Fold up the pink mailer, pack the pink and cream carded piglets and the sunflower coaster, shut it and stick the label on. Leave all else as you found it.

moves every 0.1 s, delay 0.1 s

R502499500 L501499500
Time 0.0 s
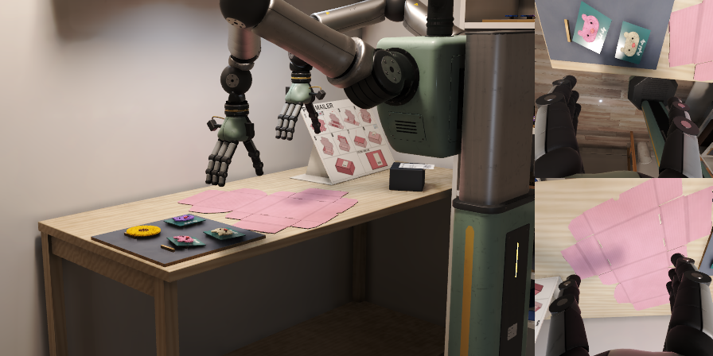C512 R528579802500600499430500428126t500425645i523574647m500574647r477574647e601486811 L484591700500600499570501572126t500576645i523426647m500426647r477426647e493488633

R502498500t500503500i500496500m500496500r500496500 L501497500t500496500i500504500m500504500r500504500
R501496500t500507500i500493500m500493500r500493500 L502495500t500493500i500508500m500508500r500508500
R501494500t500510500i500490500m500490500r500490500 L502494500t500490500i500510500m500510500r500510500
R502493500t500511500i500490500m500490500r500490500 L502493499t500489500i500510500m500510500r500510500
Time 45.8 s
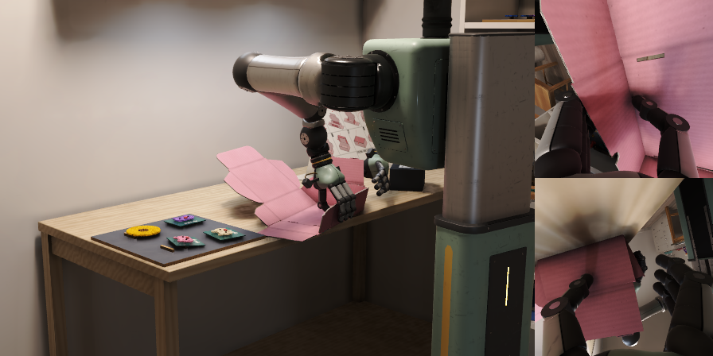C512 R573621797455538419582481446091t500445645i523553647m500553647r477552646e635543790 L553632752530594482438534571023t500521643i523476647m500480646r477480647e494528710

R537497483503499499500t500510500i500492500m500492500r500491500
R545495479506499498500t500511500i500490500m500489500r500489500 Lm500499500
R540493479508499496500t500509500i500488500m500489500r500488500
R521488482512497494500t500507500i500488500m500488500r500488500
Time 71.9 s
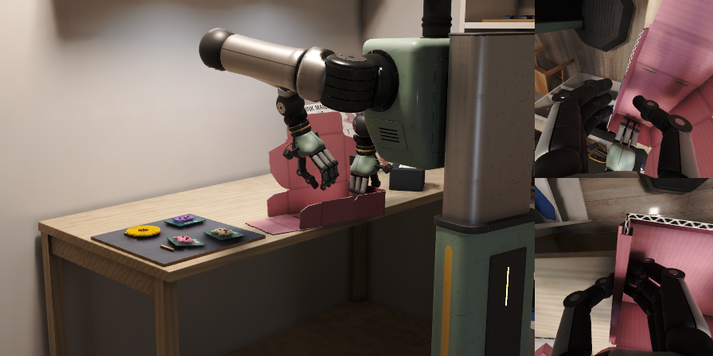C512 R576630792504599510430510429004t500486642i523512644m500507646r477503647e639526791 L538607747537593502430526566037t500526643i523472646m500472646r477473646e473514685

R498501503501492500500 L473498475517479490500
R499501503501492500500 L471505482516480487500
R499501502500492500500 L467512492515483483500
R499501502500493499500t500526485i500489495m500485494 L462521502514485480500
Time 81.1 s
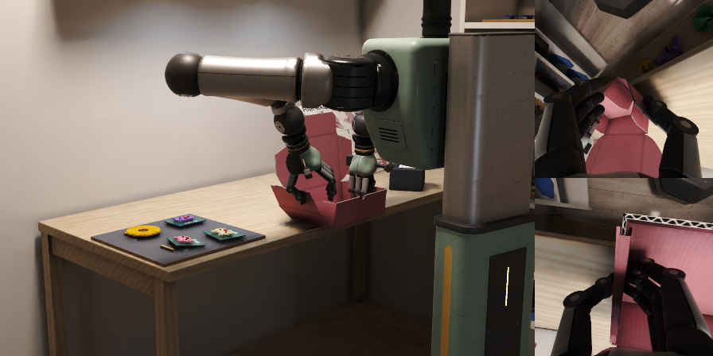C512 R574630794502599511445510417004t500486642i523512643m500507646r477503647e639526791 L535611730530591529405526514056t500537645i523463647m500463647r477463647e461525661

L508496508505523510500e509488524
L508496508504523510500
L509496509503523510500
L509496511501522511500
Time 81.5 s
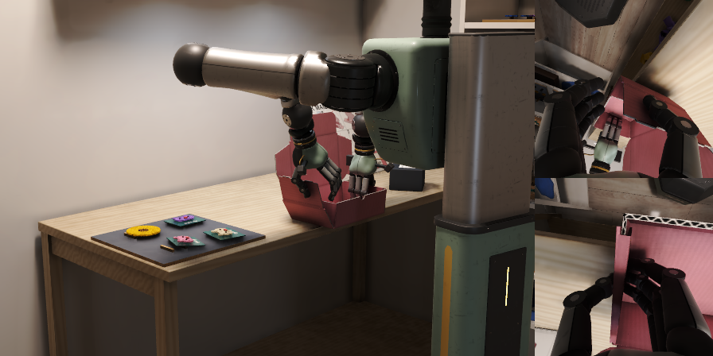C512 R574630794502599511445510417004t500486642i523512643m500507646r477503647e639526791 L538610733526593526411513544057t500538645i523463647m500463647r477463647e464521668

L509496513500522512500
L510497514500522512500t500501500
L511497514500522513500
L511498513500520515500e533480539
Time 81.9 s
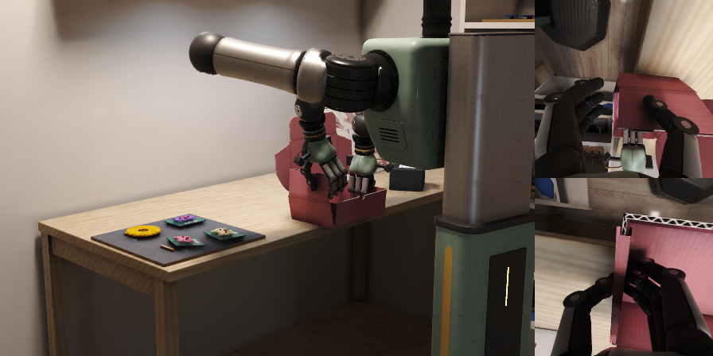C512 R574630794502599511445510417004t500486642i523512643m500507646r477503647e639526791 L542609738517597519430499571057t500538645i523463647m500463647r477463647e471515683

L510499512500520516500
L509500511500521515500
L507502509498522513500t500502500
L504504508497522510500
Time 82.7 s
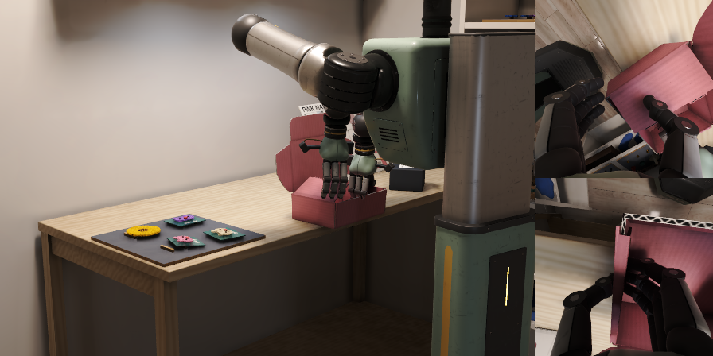C512 R575630794501599511445510417004t500486642i523511643m500507646r477503647e639526791 L546611746492599510492489599057t500538645i523463647m500463647r477463647e495506705

L497508504496525505500e512497507
L496509504496525504500
L494510504496524504500t500502500
L493511503496524503500
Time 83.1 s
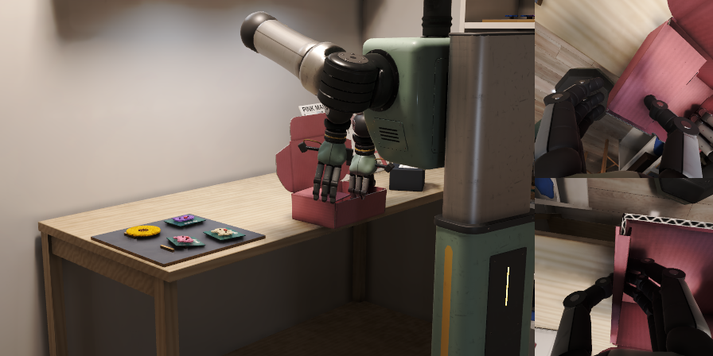C512 R575630794501599511445510417004t500486642i523511643m500507646r477503647e639526791 L544615749488599508529496596058t500539645i523463647m500463647r477463647e500504709

L492514502497525502500
L490519500498525501500
L488529496499521500500t500500499
L486535493499516500500t500499500
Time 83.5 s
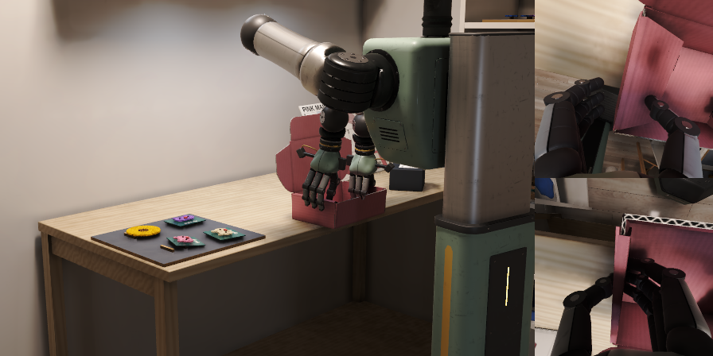C512 R575630794501599511445510417004t500486642i523511643m500507646r477503647e639526791 L541622750488599509561500579059t500540645i523463647m500463647r477463647e500506709

L490524494499508500500
hold
L499501498500500500500t500497500
hold
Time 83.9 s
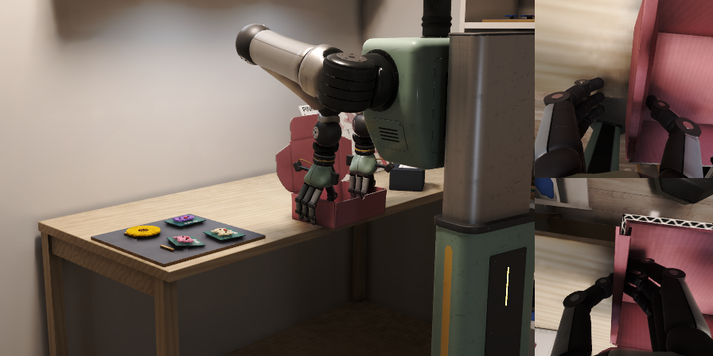C512 R575630794501599511445510417004t500486642i523511643m500507646r477503647e639526791 L538630748490599509569500572060t500541645i523463647m500463647r477463647e497511709

Lt500499500i500502500m500502500r500502500
Lt500500501i500505500m500505500r500505500
L500501499t500500501
L501502500t500499500i500505500m500505500r500505500
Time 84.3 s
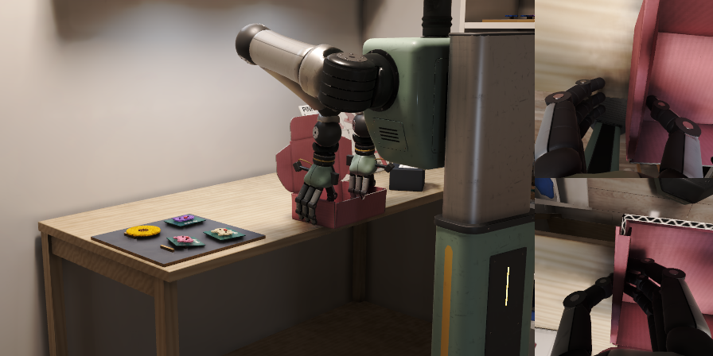C512 R575630794501599511445510417004t500486642i523511643m500507646r477503647e639526791 L538630748490599510570500572058t500542645i523466647m500466647r477466647e497511709

L502502501t500500499i500505500m500505500r500505500
Li500505500m500505500r500506500
L501501500i500505500m500505500r500506500
Li500505500m500505500r500506500
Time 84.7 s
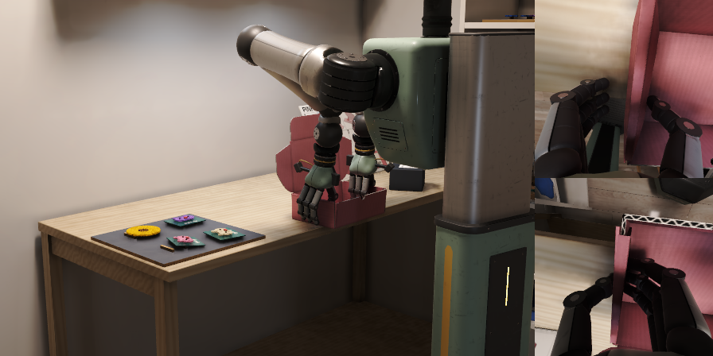C512 R575630794501599511445510417004t500486642i523511643m500507646r477503647e639526791 L538630749490599509569500572054t500543645i523471647m500471647r477472647e497512709

L500500500i500505500m500505500r500506500
Lt500499501i500505500m500505500r500506500
L501500500i500505500m500505500r500506500
L501500500i500505500m500505500r500506500
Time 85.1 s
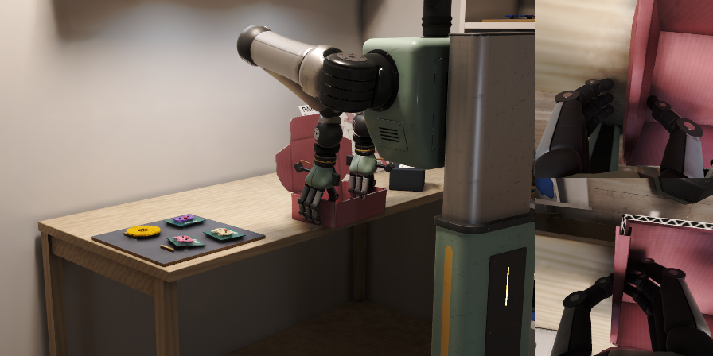C512 R575630794501599511445510417004t500486642i523511643m500507646r477503647e639526791 L538631749490599509569500572048t500543645i523477647m500477647r477479647e497512710

Li500505500m500505500r500506500
L500500500t500499500i500505500m500505500r500506500
Lt500500499i500505500m500505500r500506500
L500500500i500505500m500505500r500506500
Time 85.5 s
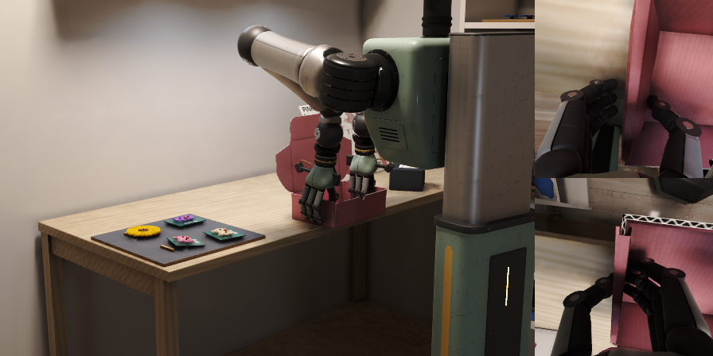C512 R575630794501599511445510417004t500486642i523511643m500507646r477503647e639526791 L539631749490599509569500572043t500543645i523483647m500483647r477485647e498512710

L501500500i500505500m500505500r500506500
Li500505500m500505500r500506500
Lt500499501i500505500m500505500r500506500
L499500499i500505500m500505500
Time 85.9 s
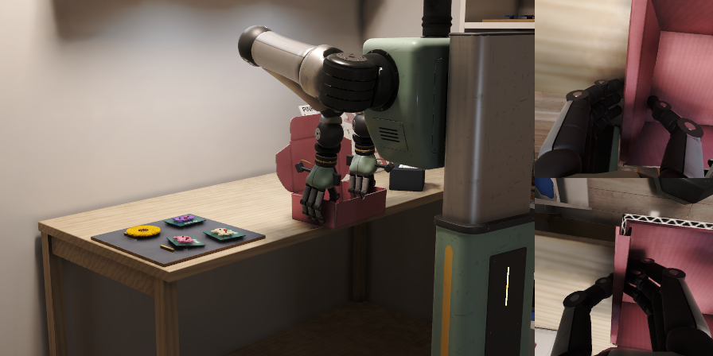C512 R575630794501599511445510417004t500486642i523511643m500507646r477503647e639526791 L539631749490599509569500572038t500544644i523488647m500488647r477492647e498512710

Li500505500m500505500r500501499
Li500505500m500505500
Lt500492500i500503499m500503499r500506498
Rm500489496 Lt500478496i500508495m500508495r500513495
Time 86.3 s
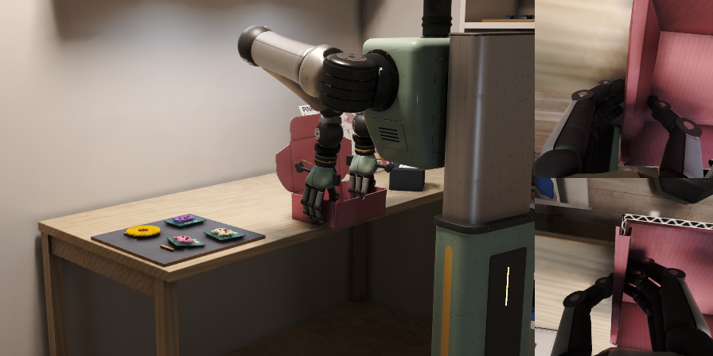C512 R575630794501599511445510417004t500486642i523511643m500507646r477503647e639526791 L539631749490599509569500572033t500544645i523493647m500493647r477493647e498512710

Lt500466491i500514492m500514492r500518492
Lt500467489i500515491m500515491r500519490
Lt500472490i500519492m500519492r500522490
Lt500479492i500518493m500518493r500519491
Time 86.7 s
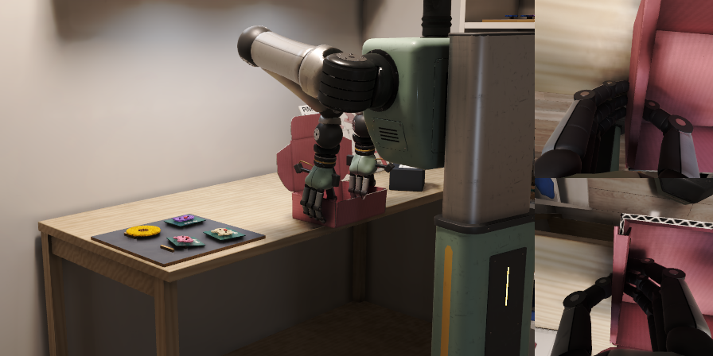C512 R575630794502599511445510417004t500486642i523511643m500507646r477503647e639526791 L538631748489599509570501572004t500522641i523500643m500500643r477501644e498512710

hold
Lm500517492
hold
Li500516491
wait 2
R491502498 L495498504
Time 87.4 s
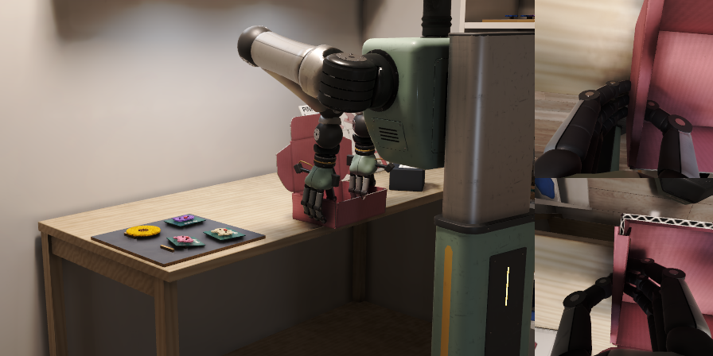C512 R575630794502599511445510417004t500486642i523511643m500507646r477503647e639526791 L538631748489599508569502572003t500524642i523502645m500503645r477503645e498512710

R482500499 L485498505e493496494
R471500499500500500500 L475498506501501499500
R465500499e465499496 L469498505
R461500498500500500500 L465498505501501499500e476507483
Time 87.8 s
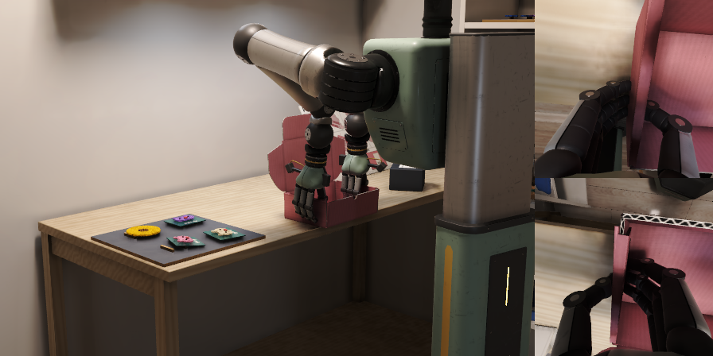C512 R567630795502599511444510418004t500485642i523511643m500507646r477503647e633526791 L530631750489599509570502571003t500524642i523503644m500503645r477503645e495511708

R460500499 L464497505e476510482
R460499499 L465498505e478509482
R463499499500500500500 L468497505501501499500e480510483
R470500499 L474498505e484510486
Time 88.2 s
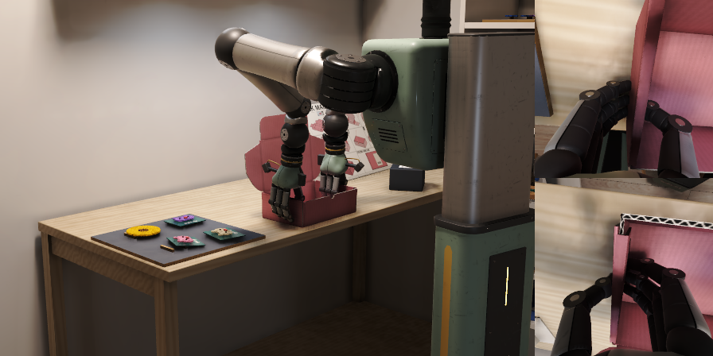C512 R550630796503599511444510418004t500485642i523511643m500507646r477503647e615527786 L512631751489599508571501571003t500524642i523503644m500503645r477503645e483514698

R476500498 L480498504501501500500e490506491
R486500497 L491498503
L499498502
Rt500527484r500487494
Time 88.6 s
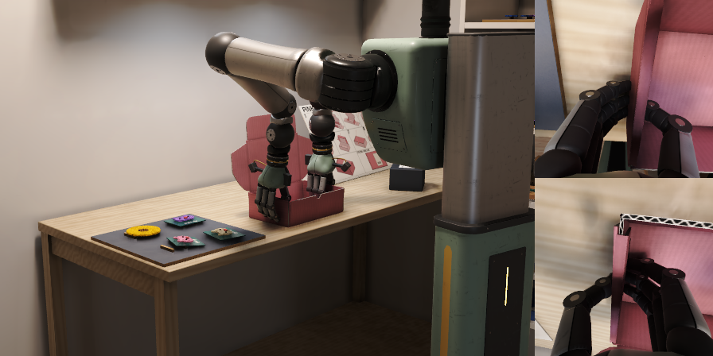C512 R544630796503599511443511418004t500485642i523511643m500507646r477503647e609527784 L506631752489599509571502570003t500524642i523503645m500503645r477503645e480516695

hold
Rt500521489i500490495m500492497r500490496 Lt500483494i500512494m500512493r500512493
Rt500507497i500496498m500497499r500496498 Lt500494498i500504498m500504498r500504498
Rt500499500i500501500m500501500r500500499 Lt500501500i500499500m500499500r500499500
Rr500501500
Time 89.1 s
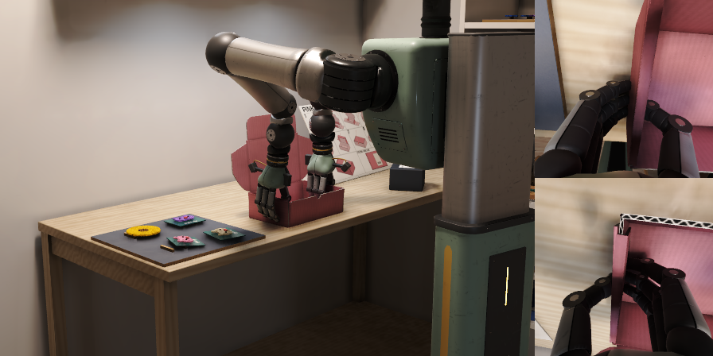C512 R544630796502599511443510418006t500484643i523511643m500507646r477503647e609527784 L506631752489599509571502570005t500525643i523502645m500502645r477502646e480516695

Ri500501500 Lt500501500
Rt500501499i500502500m500502500r500502500 Lt500501500i500500499m500500499r500500499
Rt500499499i500503500m500503500r500504500 Lt500503500i500498499m500498499r500498499
Rt500494500i500509502m500509500r500508500 Lt500508501i500491500m500491500r500491500
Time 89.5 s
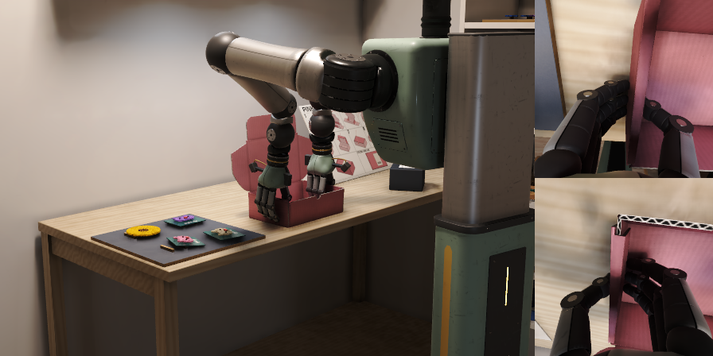C512 R544630796502599511444511418010t500481643i523513643m500509646r477505647e609527784 L506631752489599509571501570009t500526643i523499645m500499645r477500646e480516695

Rt500491501i500510503m500512500r500510500 Lt500509501i500485500m500485500r500485499
Rt500490502i500508503r500512500 Lt500507502i500482501m500482501r500483501
Rt500494502r500512500 Lt500503501i500485501m500485501r500486501
Rt500499501i500501501m500503500 Li500491501r500491501
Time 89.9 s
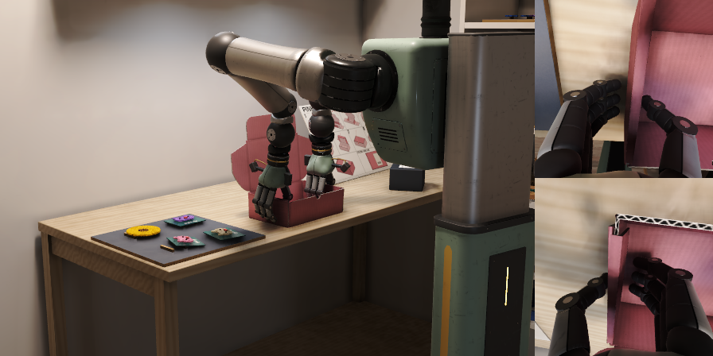C512 R543630796502599511444510418029t500473644i523522646m500520646r477516647e609527784 L506631752490599509571501570032t500534644i523484646m500484646r477485646e480516695

Lt500499501
Rt500503500i500499500 Lt500498500
Rt500503500i500499500 Lt500497500r500499500
Rt500503500 Lt500497500
Lt500496500
hold
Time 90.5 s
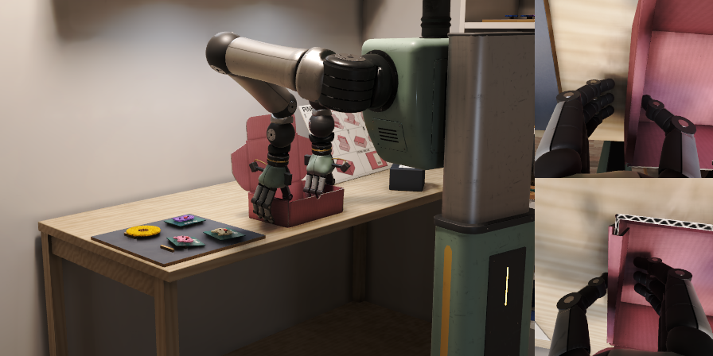C512 R543630796502599511444510418029t500475645i523522646m500522646r477522647e609527784 L506631752490599509571501570036t500532645i523478646m500478646r477479646e480516695

Lt500496500
hold
Lt500496500
hold
Lt500497500
Lt500497500
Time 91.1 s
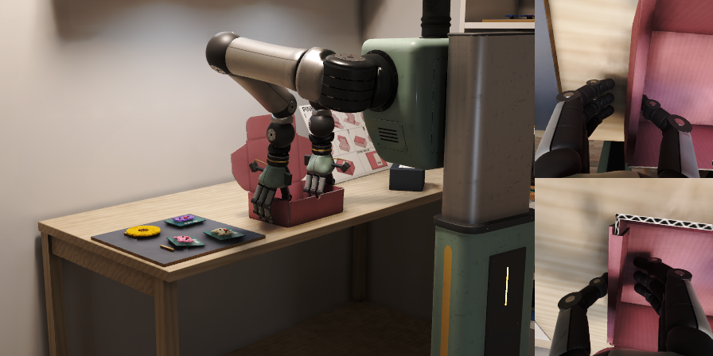C512 R543630796502599511444510418028t500476645i523522646m500522646r477522647e609527784 L506631752490599509571501570030t500526645i523478646m500478646r477478646e480516695

hold
hold
R501496499 L501496499
R500484499 L501483499
R500470499e499476498 L501469499
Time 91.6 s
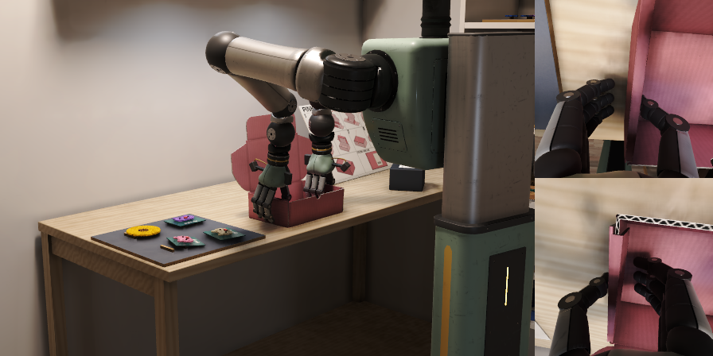C512 R543629796502599511444510418028t500476645i523522646m500522646r477522647e609527784 L506630752490599509571501570028t500524645i523478646m500478646r477478646e480515695

R501463499e499470497 L501463499
R502464499500501500500e502472497 L500465498
R505474502498504502500e506479499 L499474498499500499500
R508485506496507503500e512488502 L497485497
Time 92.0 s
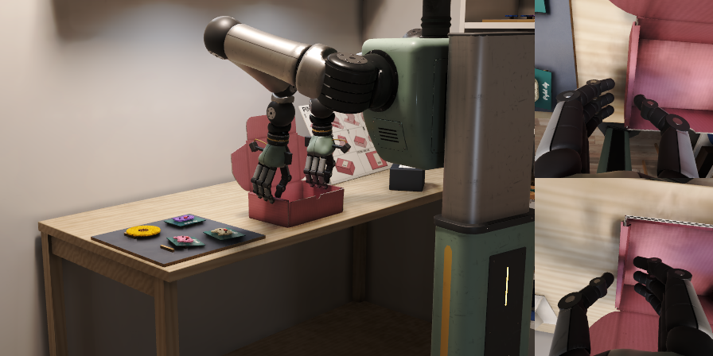C512 R544614796502599511443510419028t500476645i523522646m500522646r477522647e610516784 L506615752490599510571501570028t500524645i523478646m500478646r477478646e479507691

R514493511495511504500 L496493496498499498500
R516497512495513505500 L496497495498499498500
R511499507496509504500 L497499496
R505499502
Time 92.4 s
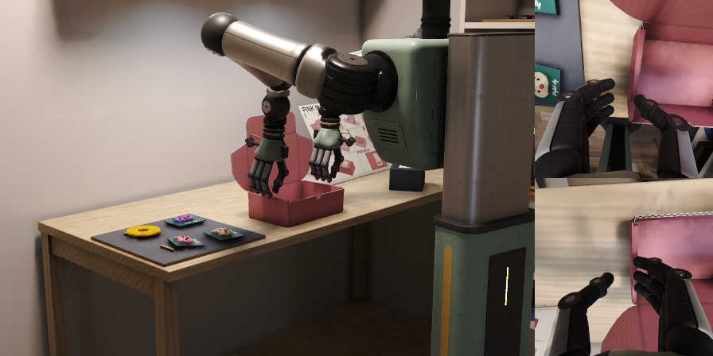C512 R549612800497600504430501428028t500476645i523522646m500522646r477522647e619513786 L504613751492599507571501571028t500524645i523478646m500478646r477478646e478505688

hold
hold
hold
L501499499
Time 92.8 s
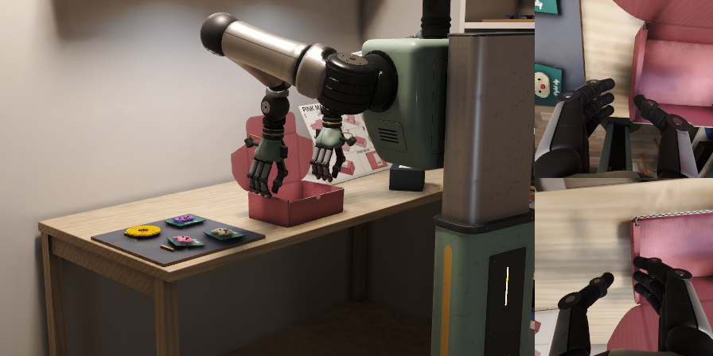C512 R549612801496600503430500429028t500476645i523522646m500522646r477522647e621514787 L504613750492599507571501571028t500524645i523478646m500478646r477478646e478505688

hold
hold
hold
R501498498 L501498498
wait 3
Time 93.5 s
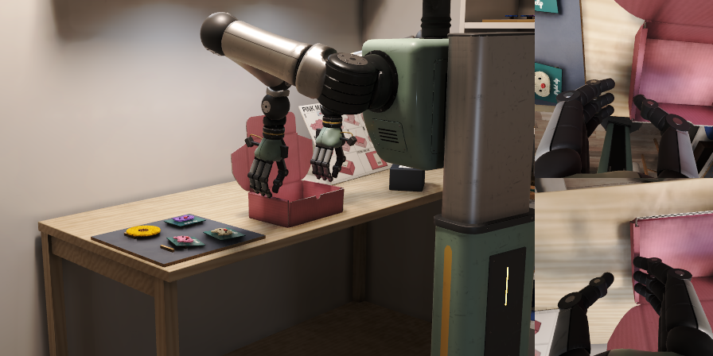C512 R549612800496600503430500429028t500476645i523522646m500522646r477522647e621514787 L504612750492599507571501571028t500524645i523478646m500478646r477478646e478505688

R501502498 L500502499
R501504497 L500505498
R501506498 L500506497
R501506499 L501506498
R500506499 L501505499
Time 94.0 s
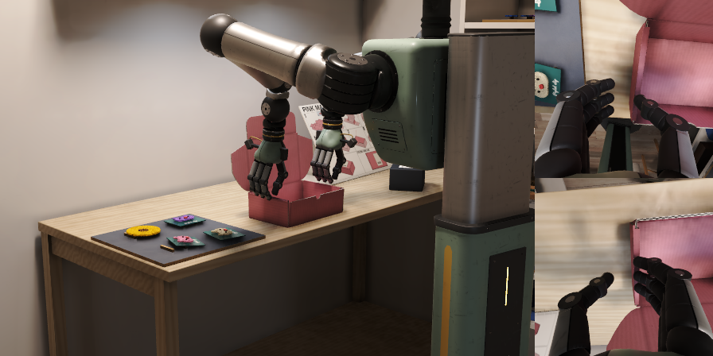C512 R549613800496600503430500429028t500476645i523522646m500522646r477522647e621515787 L504614750492599507571501571028t500524645i523478646m500478646r477478646e477506688

R500505499 L501505500
R501507499i500501501 L500505499
R501509499i500502502 L500507499
R501511500 L500509499t500501501
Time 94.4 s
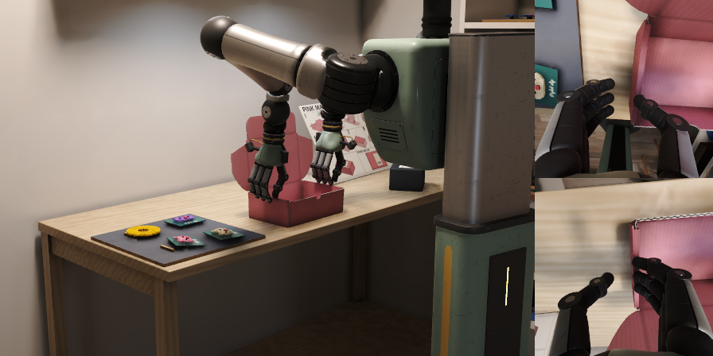C512 R549614800496600503430499429027t500476645i523520645m500521646r477522647e620516787 L505616750492599508571500571027t500523644i523478646m500478646r477478646e477507688

R502513500i500503503m500502501r500501500 L499510499
R502515500 L498511498
R503517501i500505504m500504502 L498512498t500503502
R503517501i500507505m500505503r500503501
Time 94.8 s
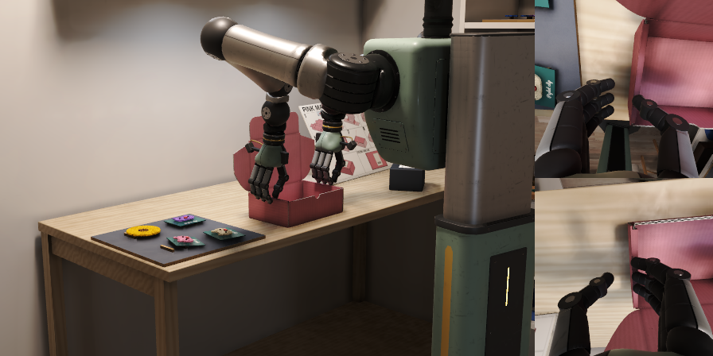C512 R549615799495600502430498429025t500476645i523518644m500519645r477520646e620516787 L505616750493599509571499571026t500522643i523478646m500478646r477478646e477508688

R503517501m500506503 L498512498t500504503
Ri500509506m500507504r500504502 Lt500505503
Ri500510506m500508504 Lt500506504
Ri500511507m500509504r500505502
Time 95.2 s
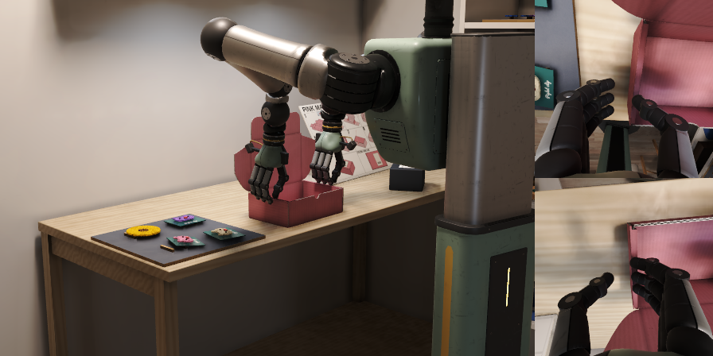C512 R549615799495600501430497429025t500476645i523518644m500519645r477520646e620517787 L505616750493599509571498571025t500521643i523478646m500478646r477478646e477508688

Ri500512506r500505501 Lt500507504
Ri500514505m500509503 Lt500507504
Ri500515505r500504501 Lt500508504
R503504502502497499500t500499501i500518505m500510504r500504501 L498500497t500510504i500499500m500499500r500499500
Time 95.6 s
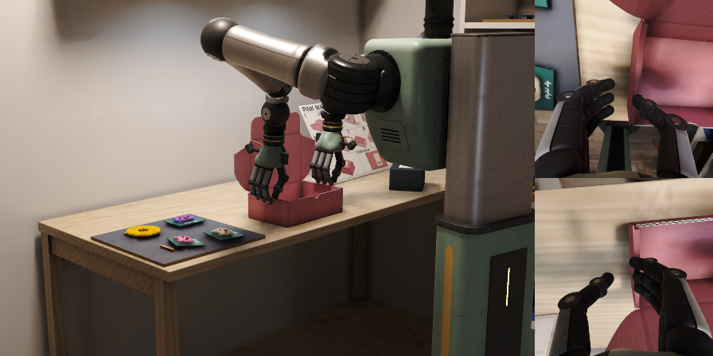C512 R549615800495600501430497429027t500476645i523517646m500521646r477522647e620517787 L505617750493599509571498571025t500521644i523478646m500478646r477478646e477508688

R504478506501492501500i500518505r500504501 L498481497t500511503
R504459513499484504500i500517503r500501500e517474499 L500473499t500509502
R507452520497474509500i500503499m500498499r500498499 L503479498t500501499r500499500
R509459524496468511500i500492496m500494497r500497499 Lt500496498
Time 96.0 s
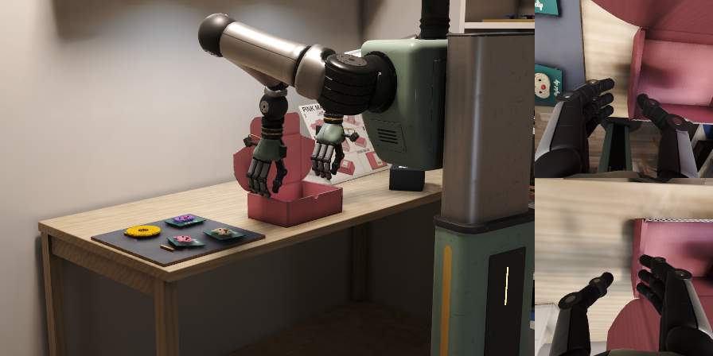C512 R549607804492600499440495420037t500475645i523533651m500530650r477526647e625511787 L504611750493599507571500571035t500530647i523477646m500477646r477478646e477504687

R509464529495466512500i500489496m500493497 Lt500495498
R506466531495466511500
R506466531495466511500i500496499
R503472522496473509500
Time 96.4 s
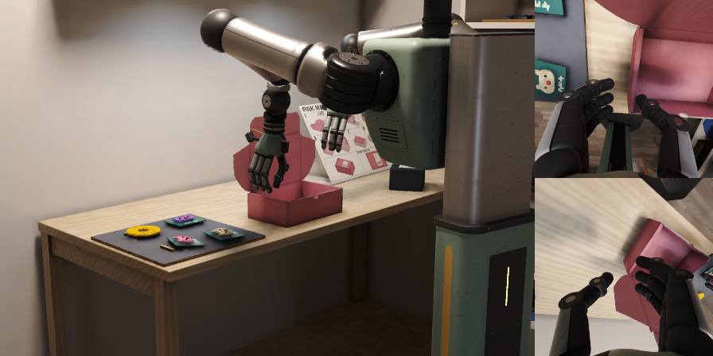C512 R553588817478596482493480402031t500475645i523524647m500523647r477523647e629503786 L505609750492599507571501571031t500526645i523477646m500477646r477477646e478503687

R502485510499487505500
R501496500500497501500
hold
hold
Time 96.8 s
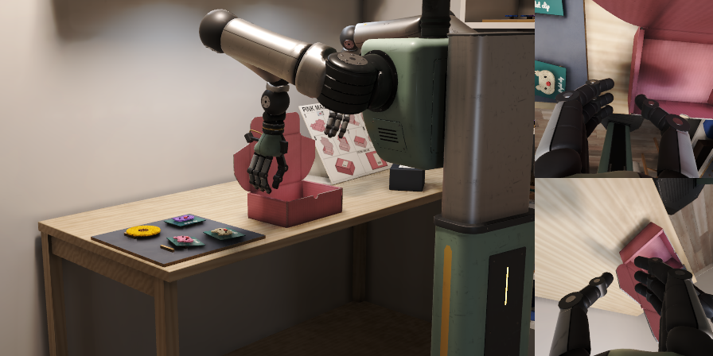C512 R553582822476594475512478403030t500475645i523523647m500523646r477523647e626501785 L504609750492599507571501571031t500526645i523477646m500477646r477477646e477503687

hold
hold
hold
R500500498 L500501498
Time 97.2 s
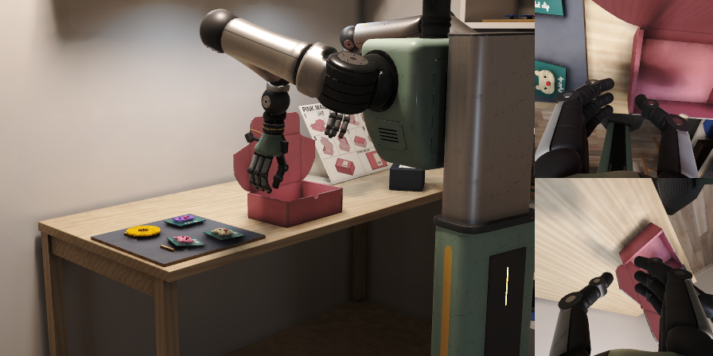C512 R553583822476594475512477403030t500475645i523523647m500523646r477523647e625501785 L504609750492599507571501571031t500526645i523477646m500477646r477477646e477503687

hold
L500500499
hold
hold
L490495492497486496500t500501499i500498500m500498500r500498500
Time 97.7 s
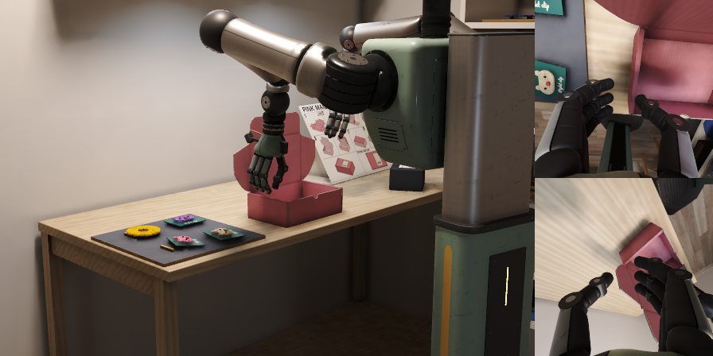C512 R553583822476594475512477403030t500475645i523523647m500523646r477523647e625502785 L504609750492599507571501571031t500526645i523477646m500477646r477477646e477503687

L480491484495471493500t500505499i500494500m500494500r500495500
L474493479496464493500t500508500i500491500m500491500r500491500e486504480
L474496478498464496500t500508500i500492500m500492500r500492500
L473497479499464499500
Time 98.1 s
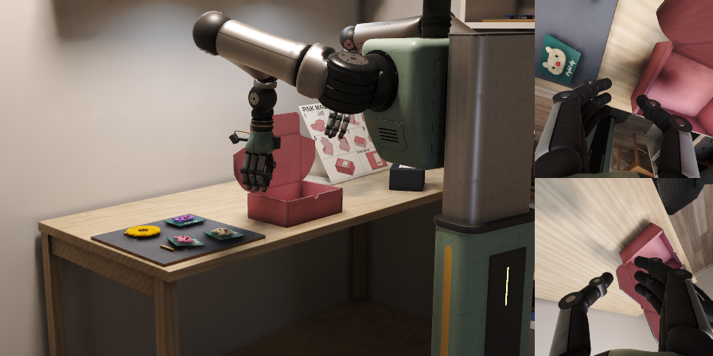C512 R553583822476594475512477403030t500475645i523523647m500523646r477523647e625502785 L497607744498600500542500591039t500529645i523473646m500472646r477473647e473504680

L473498479500463500500i500497500
L473500478500463500500
L473500478500463500500
L474500478500464500500
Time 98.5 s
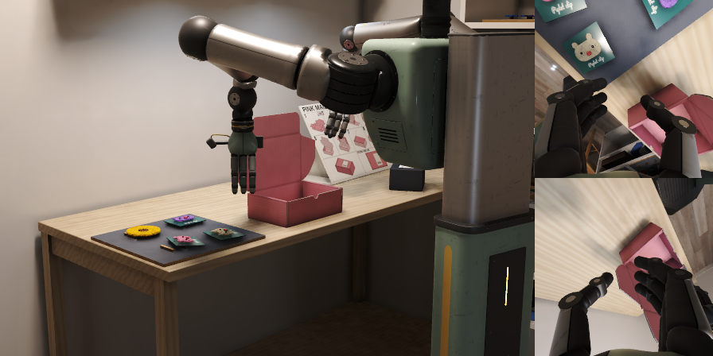C512 R553583822476594475512477403030t500475645i523523647m500523646r477523647e625502785 L485606735500600499488501599049t500534645i523467646m500468646r477468647e466507669

L475500478500464501500e492505478
L476501477500464501500e493504478
L476501477500463501500e493507478
L476502476500463502500e494506478
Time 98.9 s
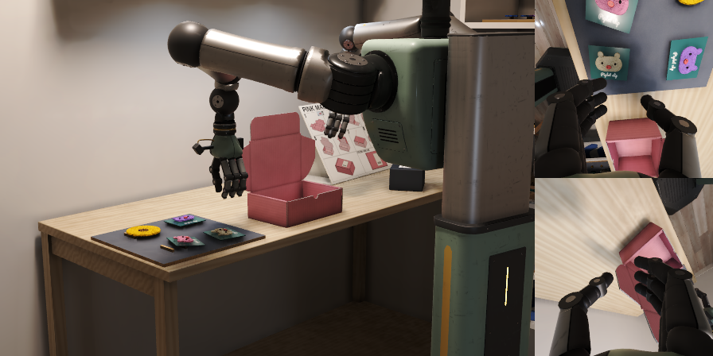C512 R553583822476594475512477403030t500475645i523523647m500523646r477523647e625502785 L473607724499600499432500574049t500534645i523467646m500467646r477467647e461511654

L477503475499463502500e497499482
L478504475499463502500e498498483
R502500499 L479505474499463503500e497503482
L479505473499463503500e497508483
